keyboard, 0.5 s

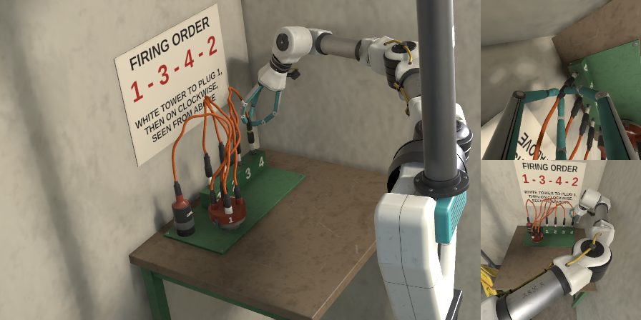R -93 951 1962, -49 84 21, 0 24 -97, 12, tips 0 -10 199, 12 7 199, -11 7 199. Base. Camera 1125, -6 48 87, 99 13 0

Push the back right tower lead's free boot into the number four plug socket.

> x12 index 0 1 0
